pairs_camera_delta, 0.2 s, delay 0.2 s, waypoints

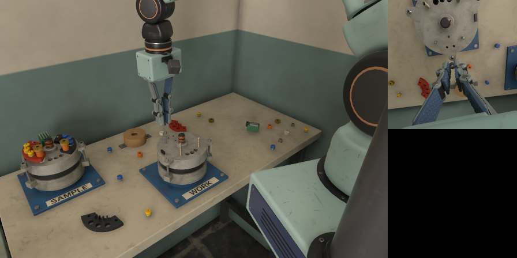R -83 -32 764, 0 85 52, -71 37 -60, 10. Base. Camera 513, 0 -86 -52

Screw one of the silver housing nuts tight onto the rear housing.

position x=+4 y=+8 z=-5 rotation rx=-0.4 ry=-11.4 rz=-7.2 grip=-10 | base forward=+0 left=+0 turn_left=+0.0
